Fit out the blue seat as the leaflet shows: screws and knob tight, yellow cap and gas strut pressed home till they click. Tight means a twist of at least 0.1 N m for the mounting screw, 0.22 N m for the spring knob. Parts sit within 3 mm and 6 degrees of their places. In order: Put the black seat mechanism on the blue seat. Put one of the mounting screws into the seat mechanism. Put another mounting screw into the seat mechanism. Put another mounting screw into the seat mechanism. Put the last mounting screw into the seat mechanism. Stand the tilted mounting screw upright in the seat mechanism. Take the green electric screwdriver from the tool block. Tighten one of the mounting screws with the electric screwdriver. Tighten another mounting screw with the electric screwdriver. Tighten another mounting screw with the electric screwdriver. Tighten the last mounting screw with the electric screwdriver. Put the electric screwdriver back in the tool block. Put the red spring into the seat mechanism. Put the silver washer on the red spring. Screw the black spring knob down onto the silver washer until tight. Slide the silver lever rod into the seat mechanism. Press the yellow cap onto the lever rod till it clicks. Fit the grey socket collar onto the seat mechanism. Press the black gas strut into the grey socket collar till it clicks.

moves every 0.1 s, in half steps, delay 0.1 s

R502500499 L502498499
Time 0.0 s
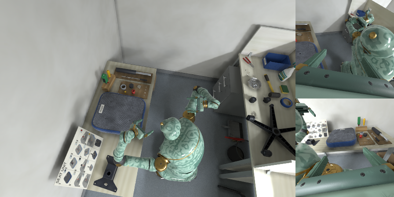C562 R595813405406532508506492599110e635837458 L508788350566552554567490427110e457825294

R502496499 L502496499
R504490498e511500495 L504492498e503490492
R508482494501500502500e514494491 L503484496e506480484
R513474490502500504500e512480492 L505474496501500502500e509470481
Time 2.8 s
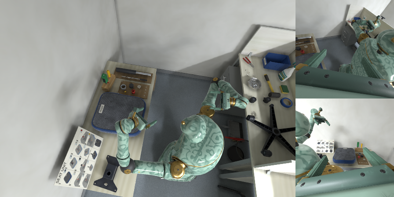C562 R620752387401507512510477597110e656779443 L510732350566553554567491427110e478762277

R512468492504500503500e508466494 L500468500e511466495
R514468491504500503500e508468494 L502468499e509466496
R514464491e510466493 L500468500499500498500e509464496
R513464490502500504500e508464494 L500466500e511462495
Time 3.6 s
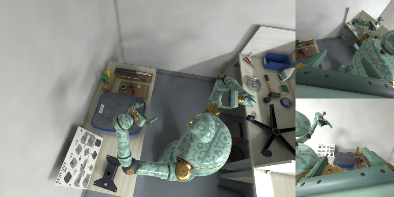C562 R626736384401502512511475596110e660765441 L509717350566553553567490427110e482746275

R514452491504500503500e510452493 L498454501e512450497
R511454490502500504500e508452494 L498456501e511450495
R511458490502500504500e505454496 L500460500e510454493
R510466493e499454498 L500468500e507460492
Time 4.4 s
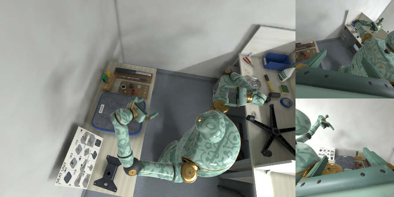C562 R630721381401499512512473596110e662746439 L508703350566553554567490427110e486728274

hold
hold
hold
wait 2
L500500500502502499500
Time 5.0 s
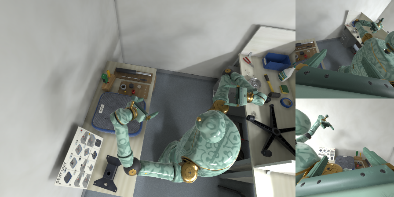C562 R630721381401499512512473596110e662745439 L508703350566553554567490427110e486727273

L500500500505502497500
L498500501511504495500
L496502500514506493500
L494504501521506492500
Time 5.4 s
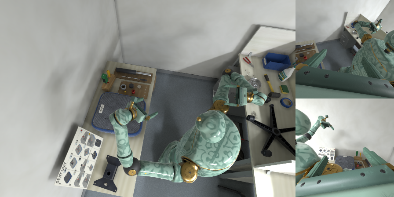C562 R630721381401499512512473596110e662745439 L508703351569548555565493425110e485731273

L492502502526508490500e493538486
L489500501530506488500
L486500498535504486500
L480498496541502483500
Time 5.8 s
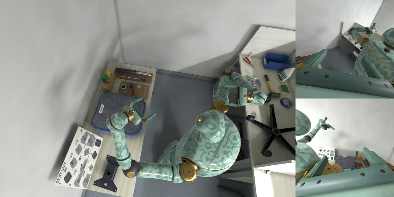C562 R630721381401499512512473596110e662746439 L506704351574533559562502421110e484738271

L473496490542500480500e498564477
L467496487545496479500e502566471
L459494479548490475500e505574469
L450494473547484473500e512578464
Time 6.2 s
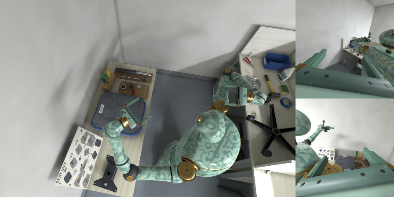C562 R630720381401499512512473596110e662746439 L501703349576502565564519425110e483752267

L441496468547476473500e516578459
L431498462546470472500e523576454
L422504455541464470500e529572449
L413510446537458470500e535570444
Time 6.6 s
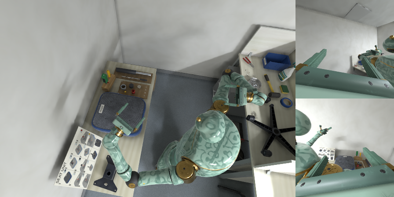C562 R630720381401499512512473596110e662746439 L487703342560463571580528447110e487769257

L408520439532454470500e541564441
L404530437525450468500e545556437
L405540434516446468500e549548435
L409550432508444470500e553538433
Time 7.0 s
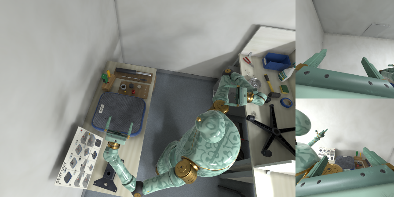C562 R630720381401499512512473596110e662746438 L464709327516434574599512490110e498785240

L413560432501444469500e554528435
L420570434492446468500e555520434
L431578437484450470500e554510435
L440584442477452471500e553500438
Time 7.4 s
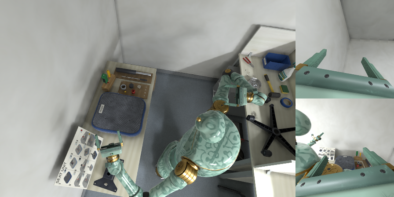C562 R630720381401499512512473596110e662746438 L446723312470438573594490531110e510789225

L450592446471456472500e550490441
L466596450465460472500e546482443
L477598456460466470500e542478447
L484594457457472469500e535470453
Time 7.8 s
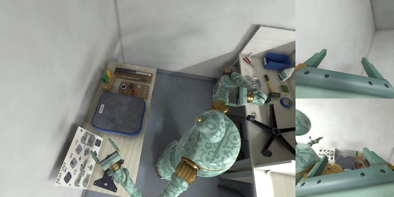C562 R630720381401499512512473596110e662746439 L437742301439462570579483560110e519787215

L492594460455476466500e529462458
L501588460459480464500e522460463
L512584464460486461500e516458468
L520576471461492463500e509458476
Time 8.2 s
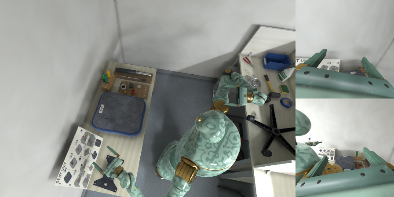C562 R630720381401499512512473596110e662746438 L435762291422501562562488578110e526780206

L528570474462494467500e506458480
L532562478465496468500e501464484
L534550482469500471500
L532540483475502474500
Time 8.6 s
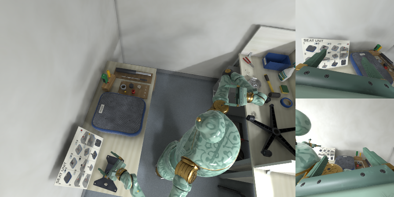C562 R630720381401499512512473596110e662746438 L441778285424538553556495583110e527772201

L529532486481500478500
L525524488484500481500
L520516491486502484500
L516512492488502488500
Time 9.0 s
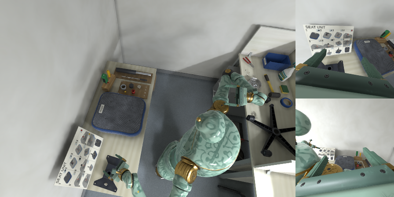C562 R630720381401499512512473596110e662746438 L448785282434559546556499583110e527767200

L511508495
L505504497498500496500
hold
hold
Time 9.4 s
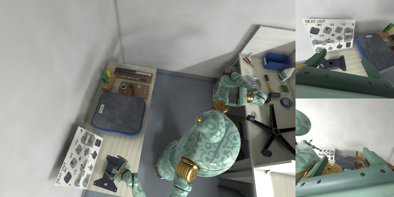C562 R630720381401499512512473596110e662746438 L450787281437564544557500582110e527766200

hold
R500500500502500499500
R497502499503498496500
R495504498503496492500
R491506495502494486500
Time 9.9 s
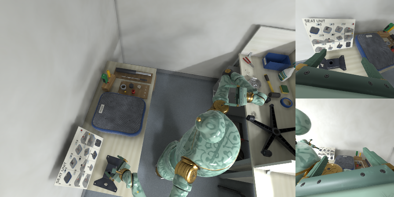C562 R629721381401501511510471595110e662746439 L450787281437564544557500582110e527766200

R490508493505492482500e502508499
R489510492507488477500e502510499
R487514491507484472500e498510501
R487516486508480470500e495508504
